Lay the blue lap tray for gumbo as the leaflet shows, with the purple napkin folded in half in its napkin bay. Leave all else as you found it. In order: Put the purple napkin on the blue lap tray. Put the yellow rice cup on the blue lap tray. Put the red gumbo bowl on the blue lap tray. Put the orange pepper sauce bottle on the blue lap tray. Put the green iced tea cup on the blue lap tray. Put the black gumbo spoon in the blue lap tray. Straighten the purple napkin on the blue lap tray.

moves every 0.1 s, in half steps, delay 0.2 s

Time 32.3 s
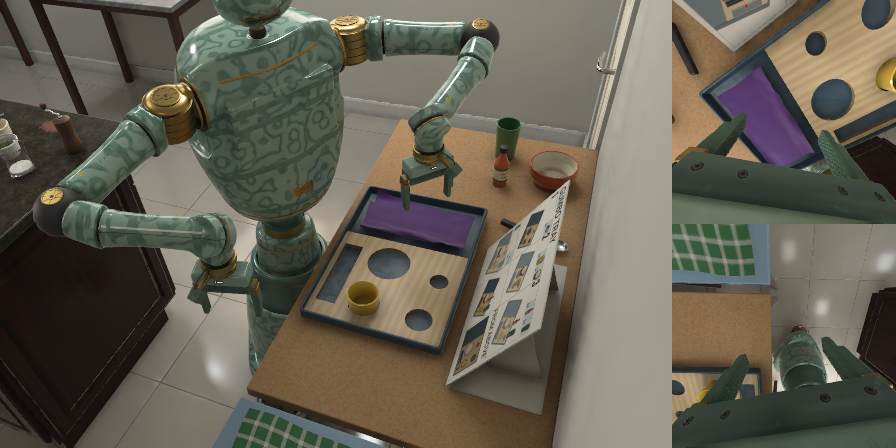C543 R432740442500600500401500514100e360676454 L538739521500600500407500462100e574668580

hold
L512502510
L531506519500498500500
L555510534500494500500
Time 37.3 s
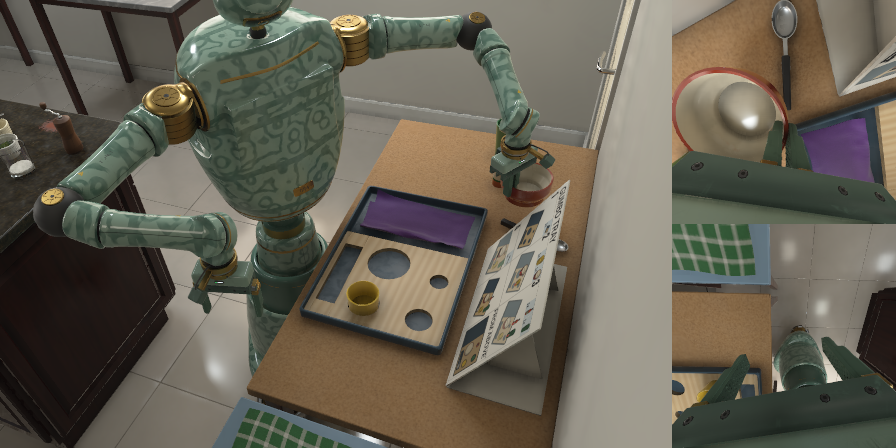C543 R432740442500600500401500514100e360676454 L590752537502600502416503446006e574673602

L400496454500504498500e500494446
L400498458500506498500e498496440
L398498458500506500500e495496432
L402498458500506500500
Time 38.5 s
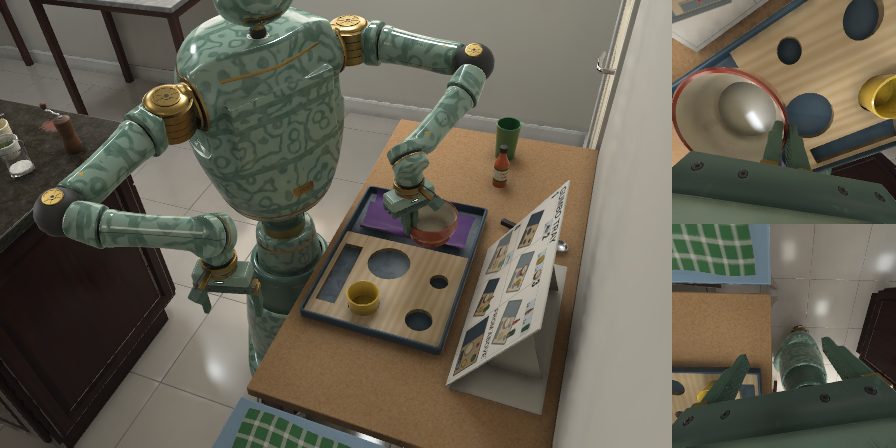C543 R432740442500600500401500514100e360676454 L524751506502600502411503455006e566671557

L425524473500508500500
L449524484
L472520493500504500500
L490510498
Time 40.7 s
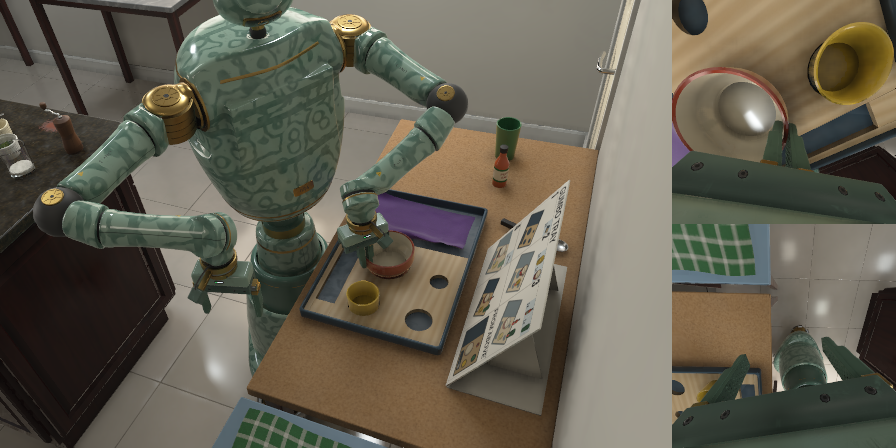C543 R432740442500600500401500514100e360676454 L500767497502600502408503461006e550684537

hold
hold
hold
L500496500
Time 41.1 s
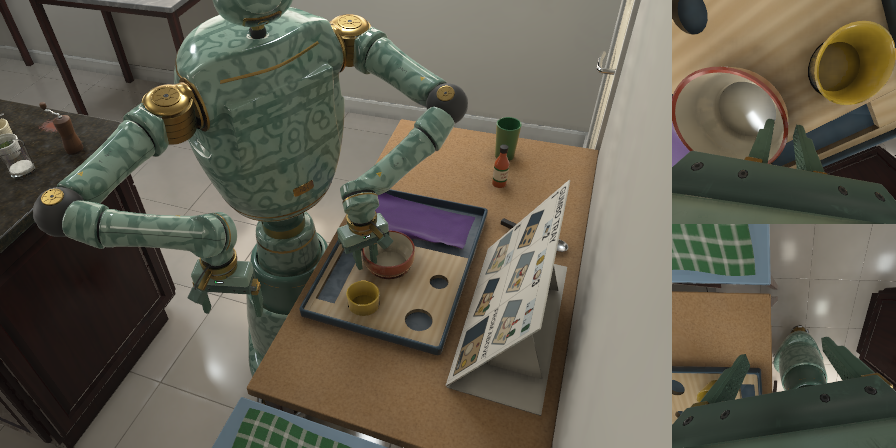C543 R432740442500600500401500514100e360676454 L500767497502600502408503461027e550684538

L500482500
L500464502
L504444506
L515430513500498500511
L537434533500496500500
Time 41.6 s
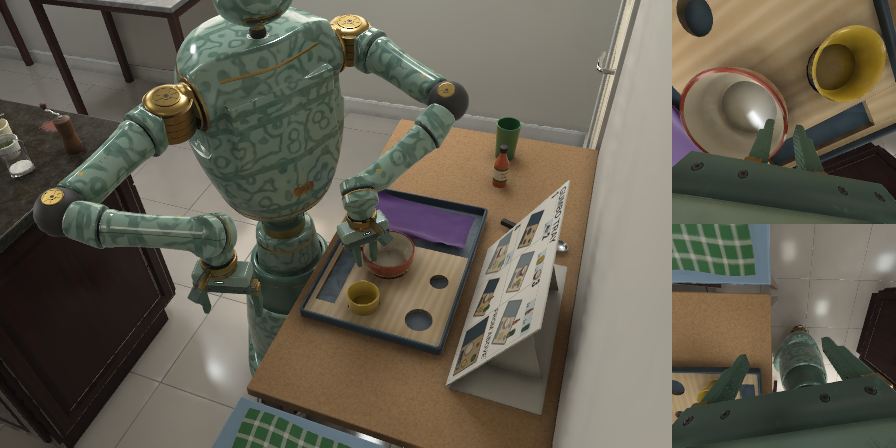C543 R432740442500600500401500514100e360676454 L500763497502600502408503461027e550681537

L560442554500494500514
L573448563500494502500
L575452565502494502500
L575456567502494500500
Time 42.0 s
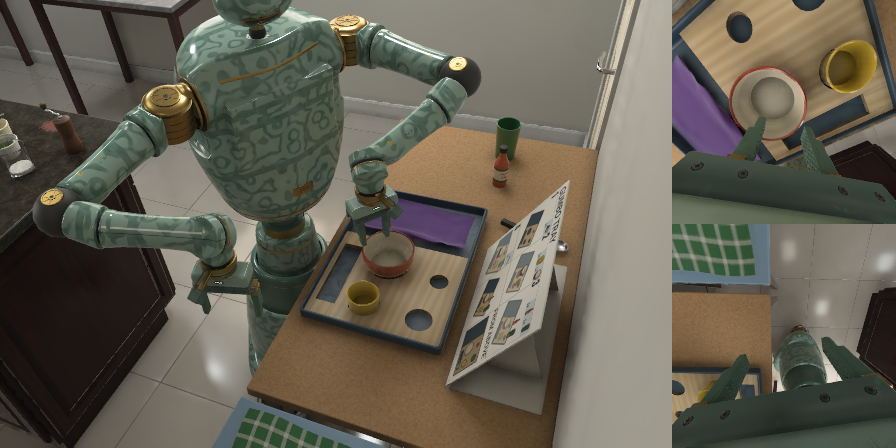C543 R432740441500600500401500514100e360676454 L508749504502600501409503459050e559670546

L575460567502494500500
L579466571502492500500e536488613
L583474573502492500500
L585484575502494500500
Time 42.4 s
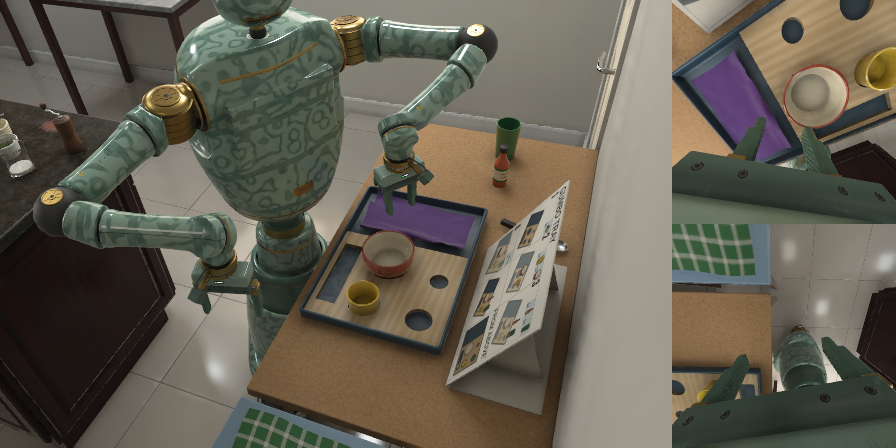C543 R432740442500600500401500514100e360676454 L524739518501600501411501455050e570662567

L583492573500496500500
L581498573500494500500
L583500577502494500500
L585500577502494500500
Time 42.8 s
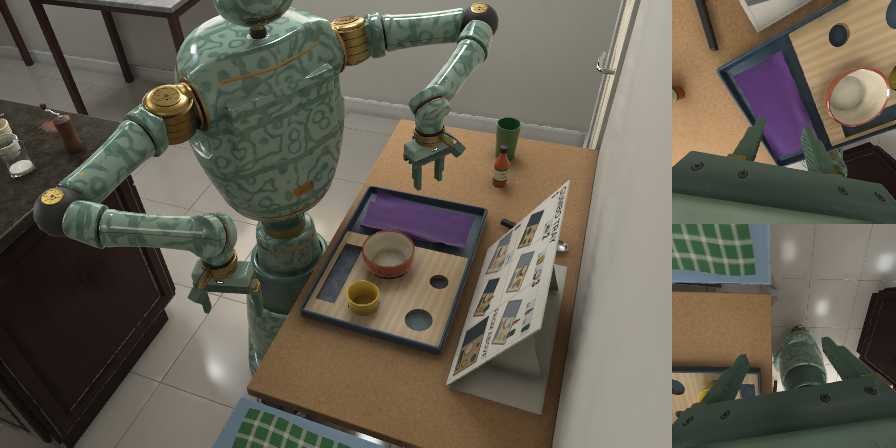C543 R432740442500600500401500514100e360676454 L541735534501600500413501451050e574663595

L585500575
L583500575502494500500
L583500575502494500500
L585500575500494498500
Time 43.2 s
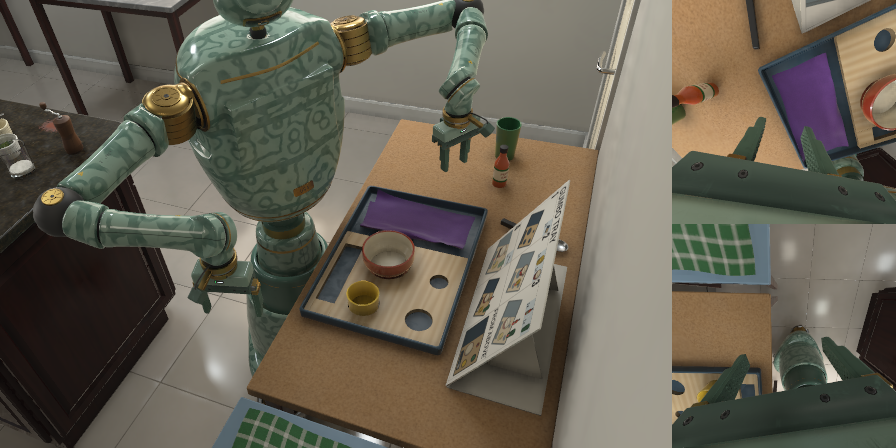C543 R432740442500600500401500514100e360676454 L559735550500600500415500447050e570667620

L585500575500494498500
L583502575502494500500
L581504575502494500500
L573516567500494500500
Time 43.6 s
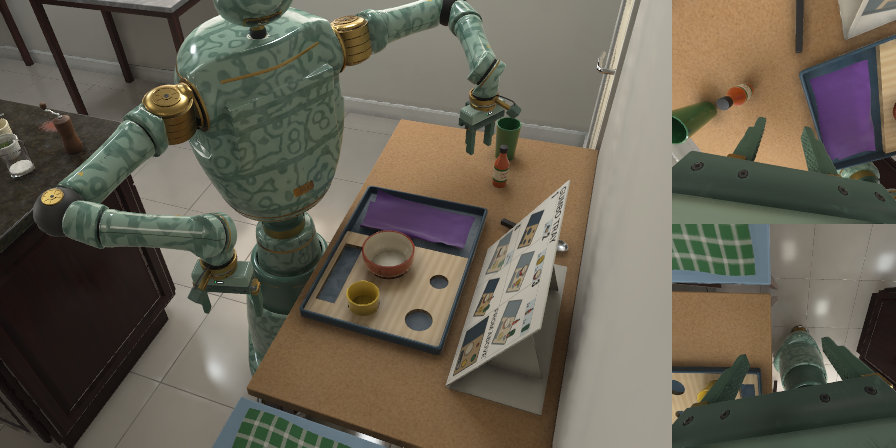C543 R432740442500600500401500514100e360676454 L577735566500600500417500444050e562670635

L562526558500494500500
L544528538502494498500
L523524521502494498500
L508512510
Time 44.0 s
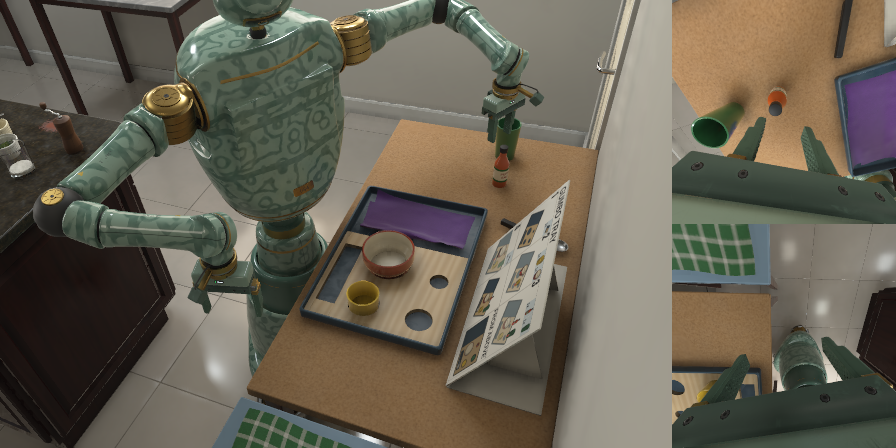C543 R432740442500600500401500514100e360676454 L591737579499600500420499440050e558671641

hold
L502500502
hold
L500500500
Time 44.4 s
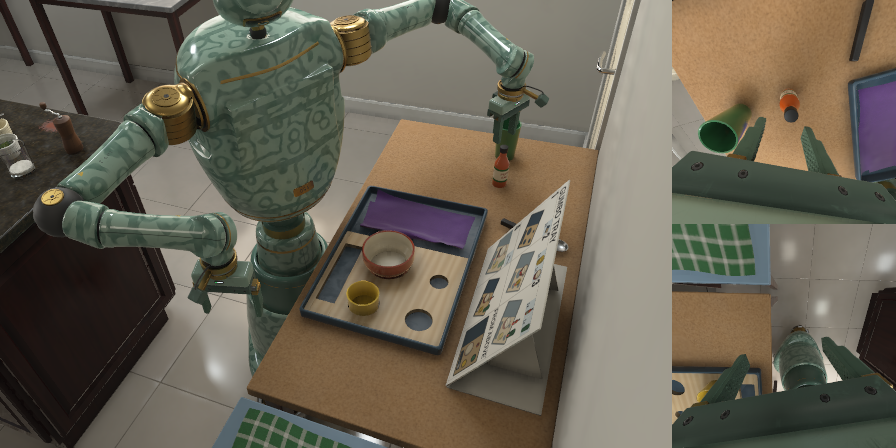C543 R432740442500600500401500514100e360676454 L596741583500600500422500438050e558671641

hold
hold
L500506488
L499518476
L499542480
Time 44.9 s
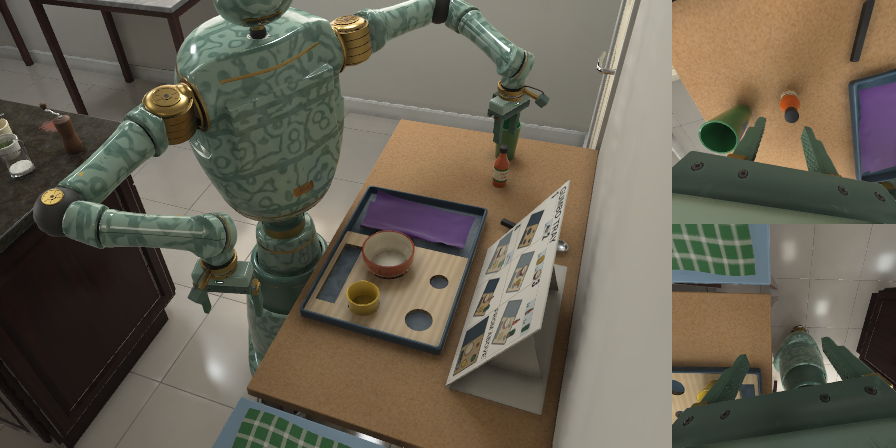C543 R432740442500600500401500514100e360676454 L596741583500600500422500438050e558671641

L500560492
L502550500
L500534502498500498465
L500516500
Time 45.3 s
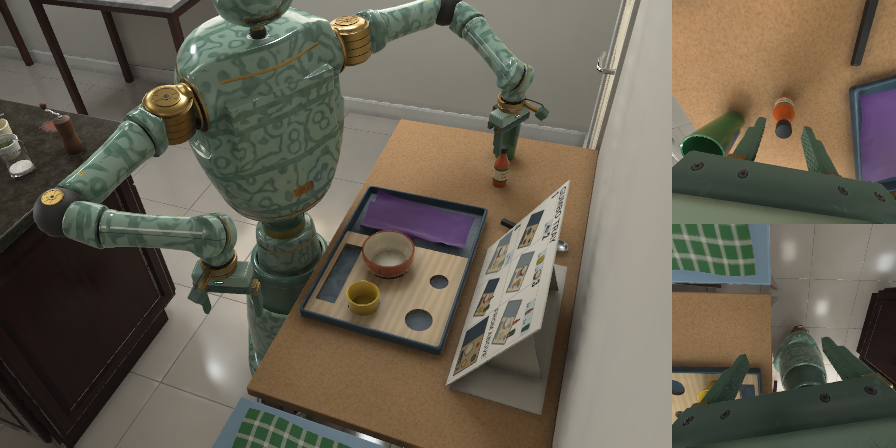C543 R432740442500600500401500514100e360676454 L596750579500600501422500438050e561671637

L498506500500500500500
hold
hold
L500500502500500500493
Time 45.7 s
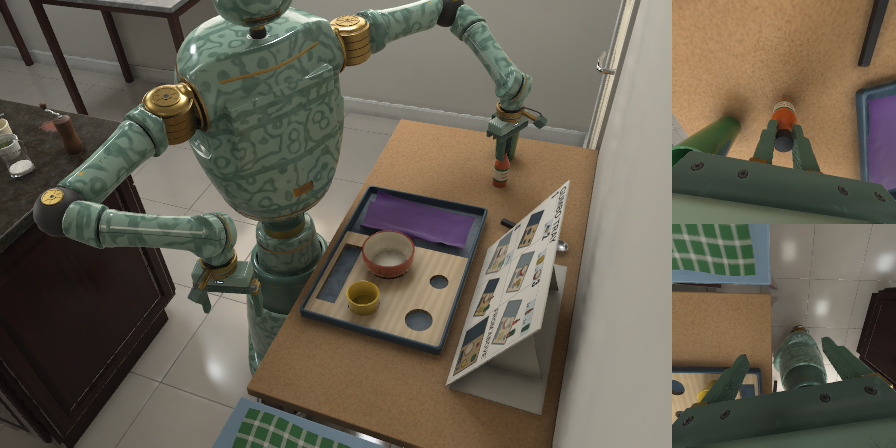C543 R432740442500600500401500514100e360676454 L596754579500600500422500438021e562672635

L500500502500500500504
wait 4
L498484496
L492468488
L476456461
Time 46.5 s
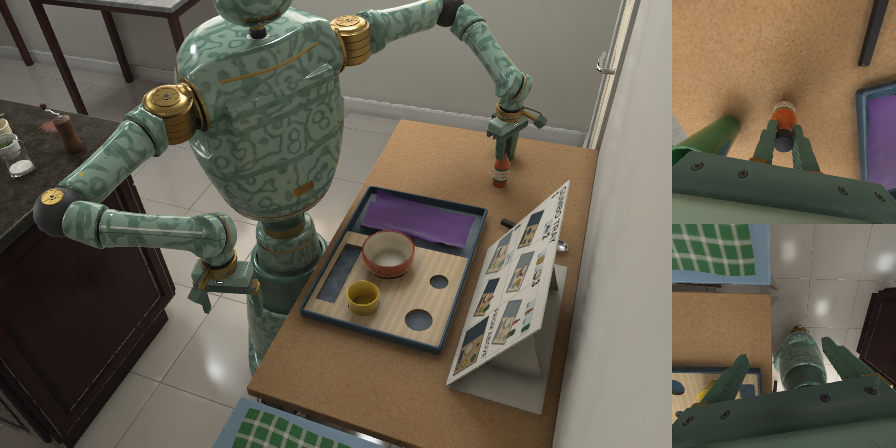C543 R432740442500600500401500514100e360676454 L596754579500600500422500438021e562672636

L461448433
L453448418
L448454412
L448462412
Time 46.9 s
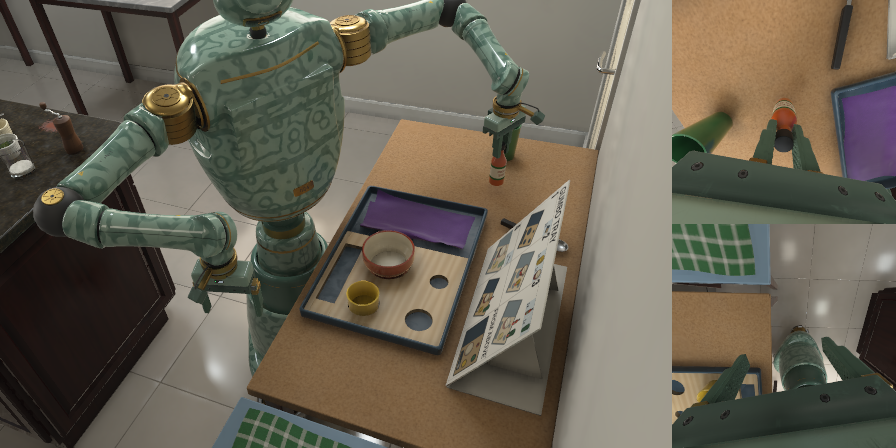C543 R432740442500600499401500514100e360676454 L590744569501600500422501438021e563671634

L446466408
L446476406e529484423
L444482406e525482415
L444490406e520486409
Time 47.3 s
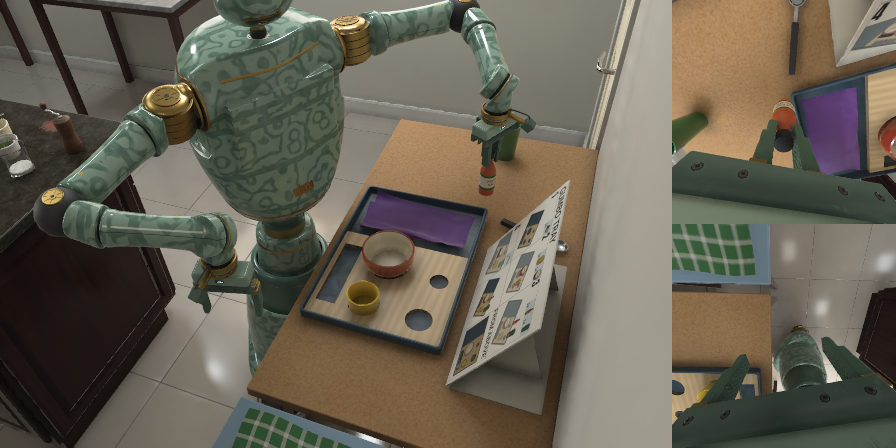C543 R432740442500600499401500514100e360676454 L579736549501600500422501438021e570669621

L442498406e514488401
L444500406
L444502406
L442508406
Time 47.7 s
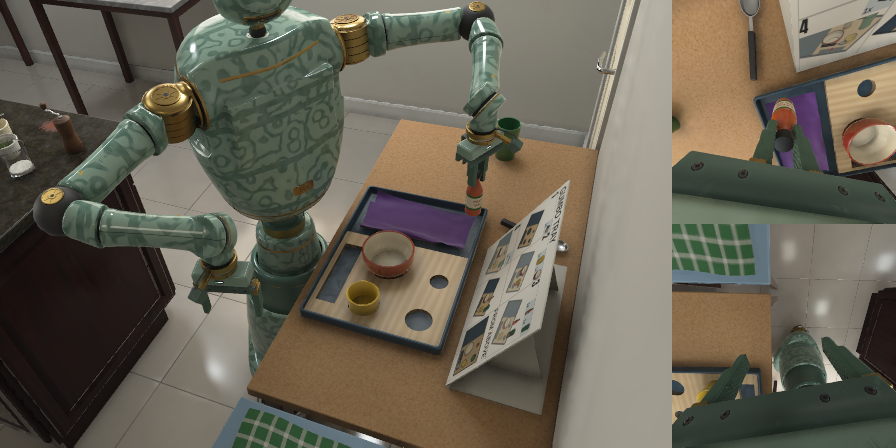C543 R432739441500600499401500514100e360675454 L567735528500600501422501438021e574666600

L444510406
L444512406
L446516408
L451516416
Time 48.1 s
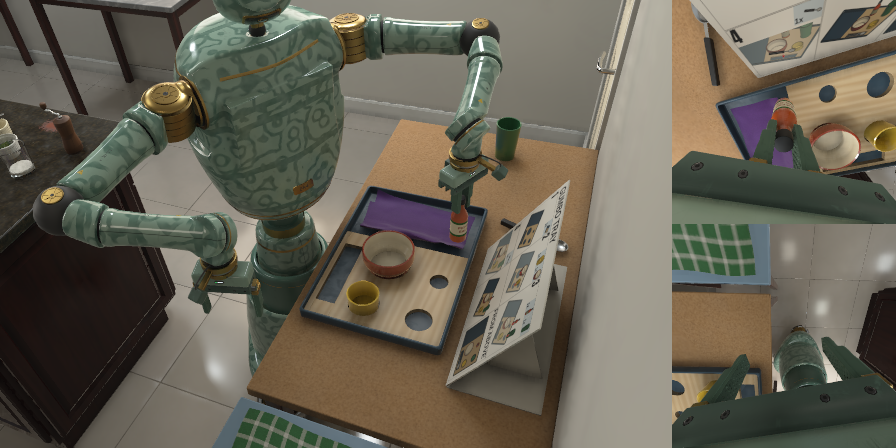C543 R432740442500600499401500514100e360675454 L556737510500600501422501438021e573665577

L457514426498500498500
L468512447
L481508469
L494502488
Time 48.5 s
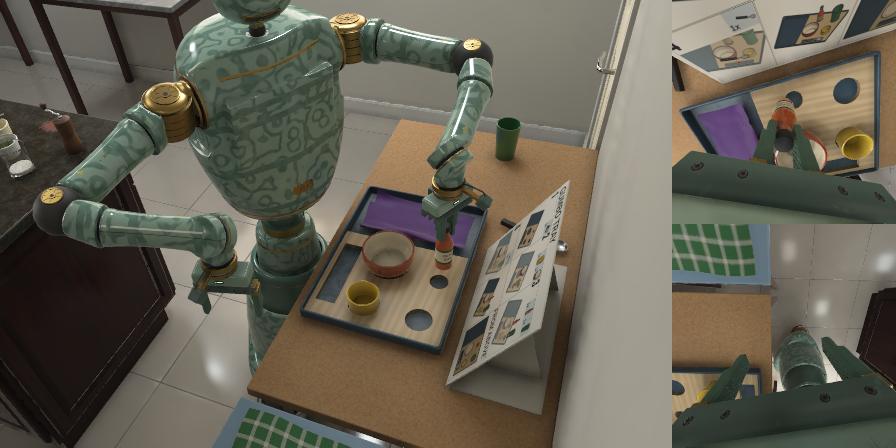C543 R432740442500600499401500514100e360675454 L544741489501600501422501438021e566668557

L500498498
hold
hold
hold
L500510500
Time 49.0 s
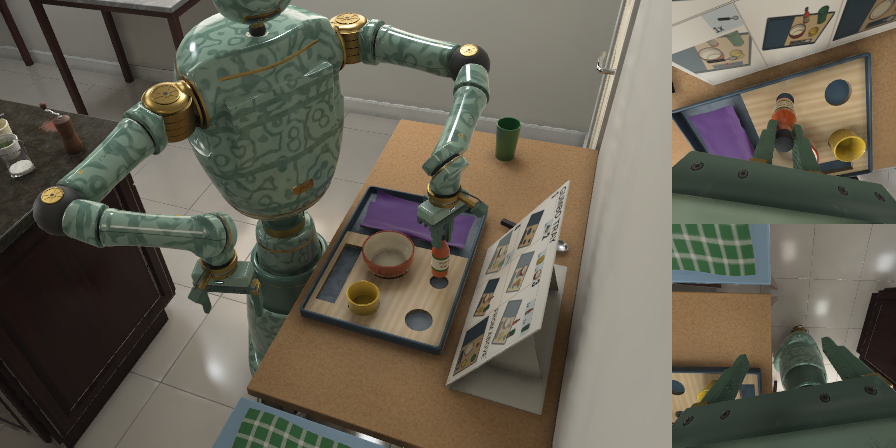C543 R432740442500600500401500514100e360675454 L543741487501600500422501438021e563669552

L500524500
L500530498
L500530498
L498526500
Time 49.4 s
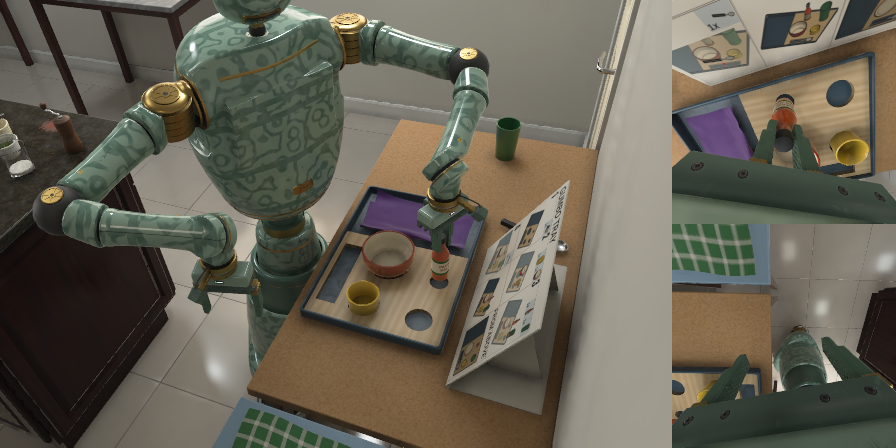C543 R432740442500600500401500514100e360675454 L543745486501600500422501438021e563671552

L500522502
L500516502
L500512502
L500506500
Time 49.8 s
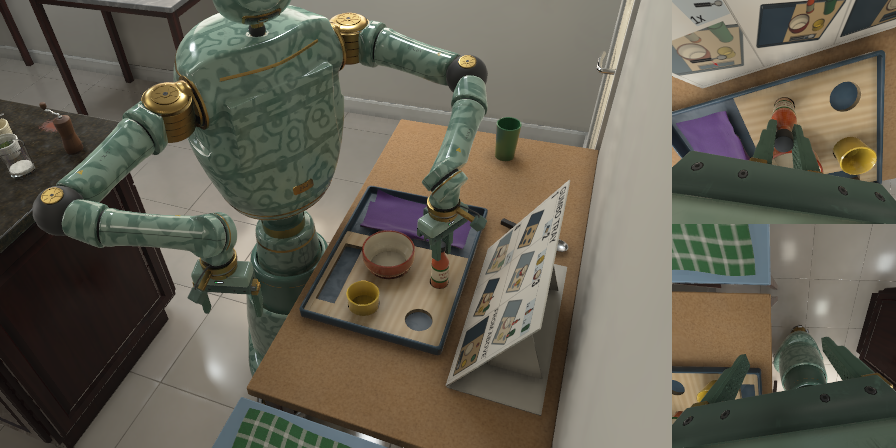C543 R432740442500600500401500514100e360675454 L543751486501600500422501438021e562674551

hold
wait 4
L498498502
hold
hold
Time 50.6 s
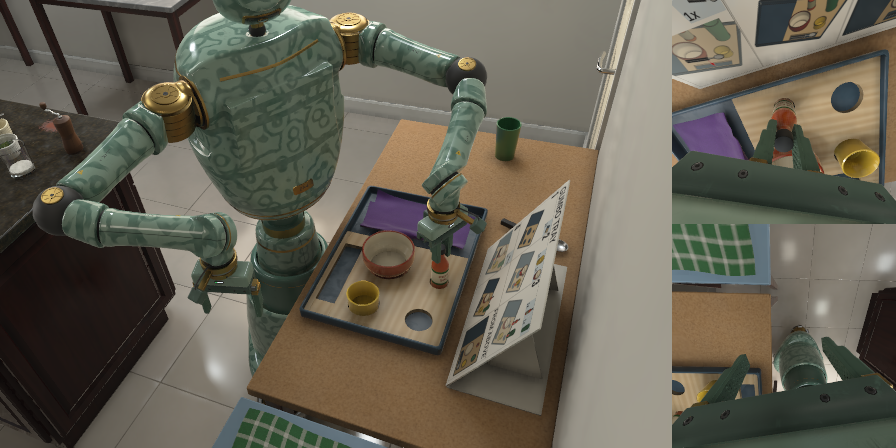C543 R432740442500600500401500514100e360675454 L543752486501600500422501438021e562676551

hold
L500500500
L500502500
hold
hold
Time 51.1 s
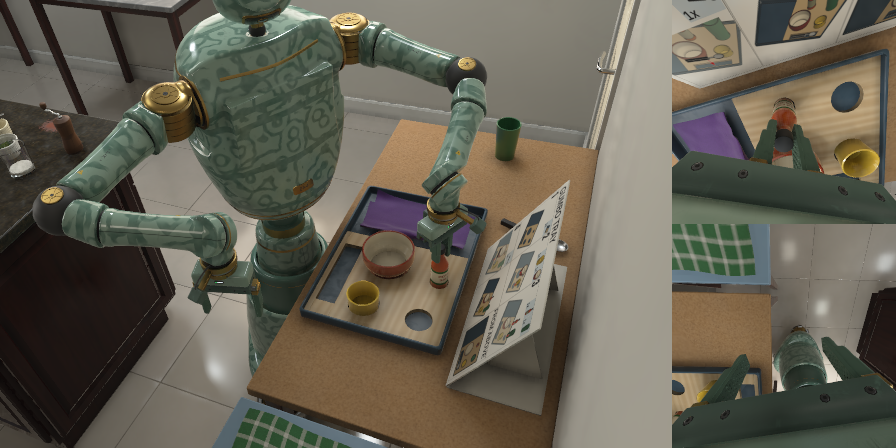C543 R432740442500600500401500514100e360675454 L543752486501600500422501438021e562676551

L500498500
hold
hold
hold
L500500502500500500523
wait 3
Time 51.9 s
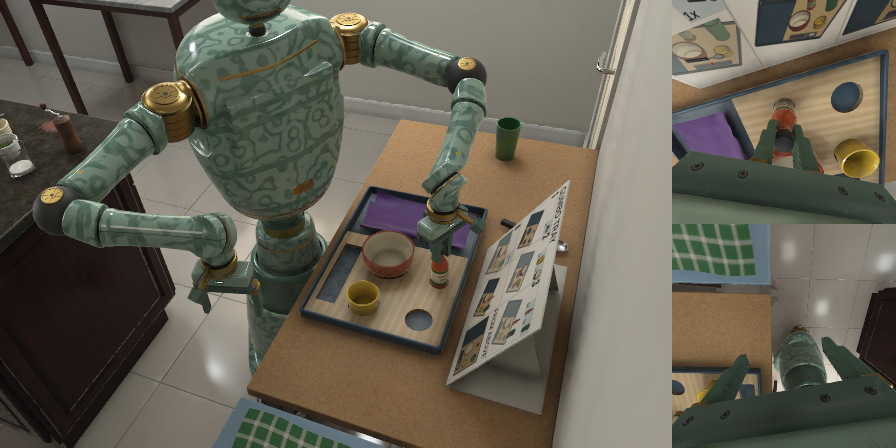C543 R432740442500600500401500514100e360675454 L543752486501600500422501438029e562676551

L498498500
L498488500
L500474502
L504456508
L509440520500500500525
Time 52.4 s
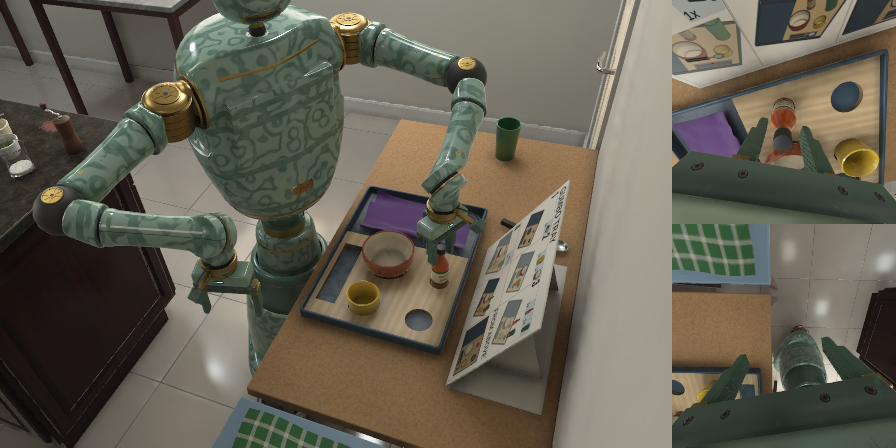C543 R432740442500600500401500514100e360675454 L543752486501600500422501438044e562675551

L522452545498500498500
L537478575498500498540
L548496592498500498524
L550502594498500498500
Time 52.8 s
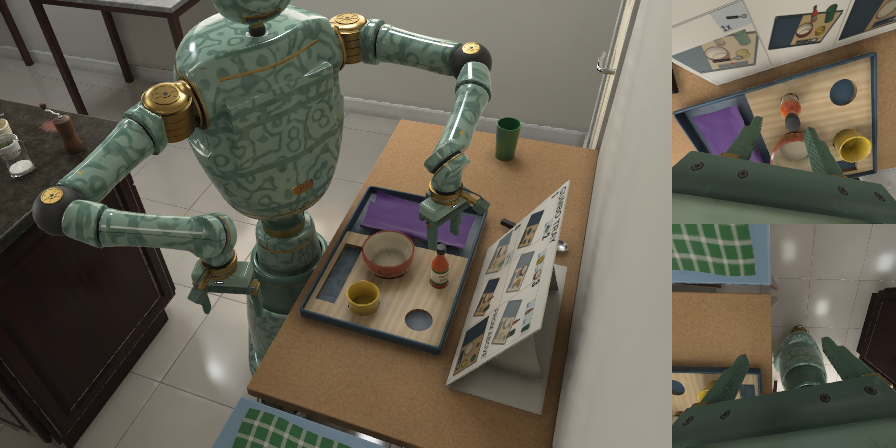C543 R432740441500600500401500514100e360675454 L545741491502600499422501438069e566669557

L550504596498500498500
L548502594498500496500
L548502594498500496500
L550502596498500498500
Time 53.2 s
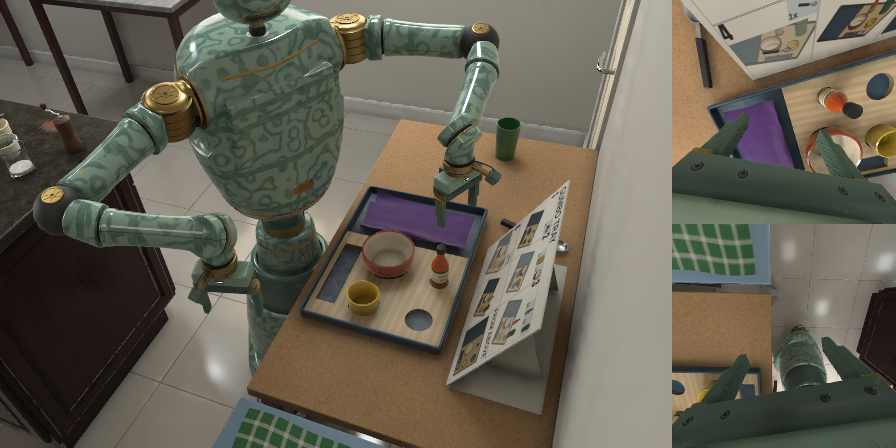C543 R432740442500600500401500514100e360675454 L556741511503600497422500438093e573668579

L550504598498500498500
L550502596496500498500
L548500594496500498500
L548502594498500496500
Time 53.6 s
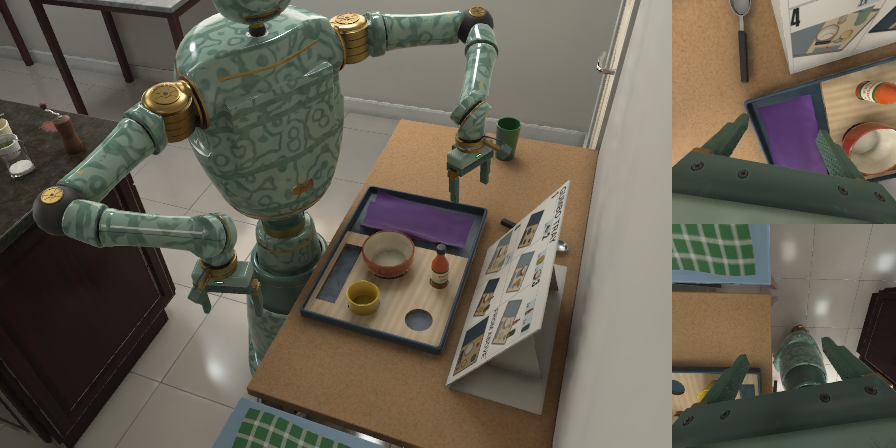C543 R432740442500600500401500514100e360675454 L565741530505600494422500438093e574669604

L548502594498500496500
L548502596498500498500
L548502596498500498500
L548502596498500496500
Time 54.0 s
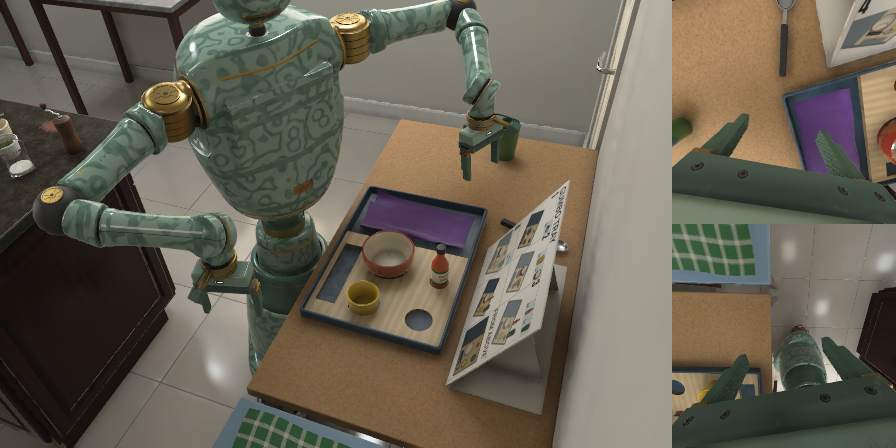C543 R432740442500600500401500514100e360675454 L577742553508599491421500438093e567670627

L548500594498500496500e451500568
L546500592496500498500e450504560
L546502592496500498500e452506552
L546502594498500496500e454504544
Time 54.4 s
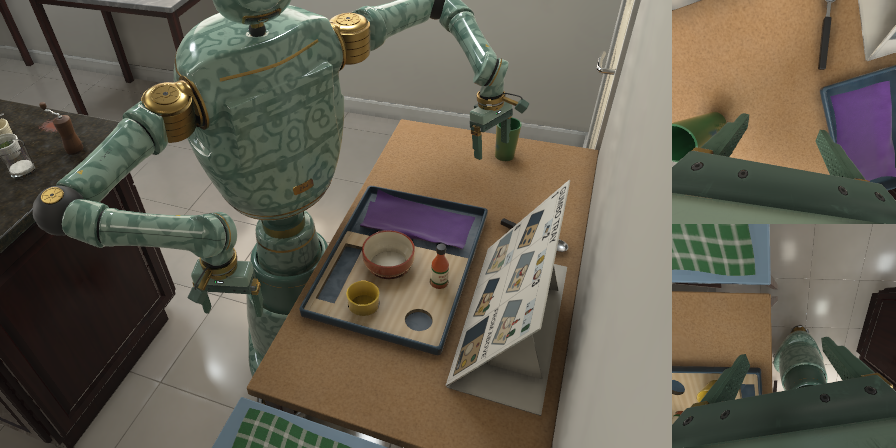C543 R432740442500600500401500514100e360675454 L587742574510599488421501438093e555669644

L548500594498500496500e459504536
L548500594496500496500e465506527
L544500588e469508523
L539500581498500498500
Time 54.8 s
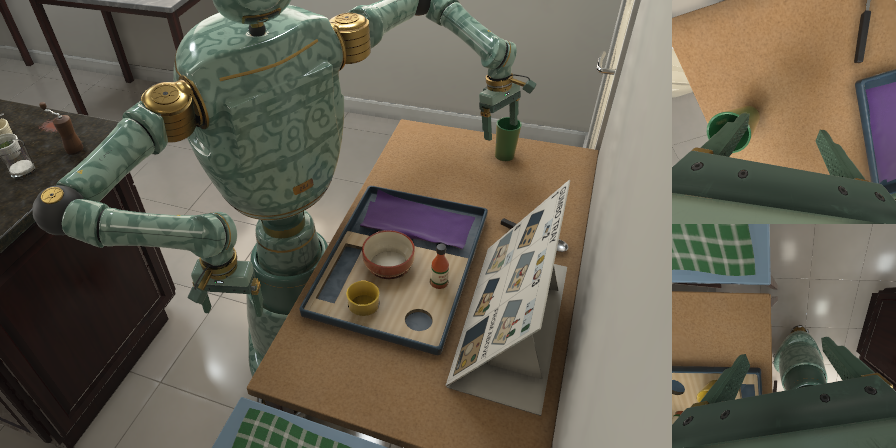C543 R432740442500600500401500514100e360675454 L597743595512598485421500439093e545670654

L530500559498500498500
L519500537
L509500520
hold
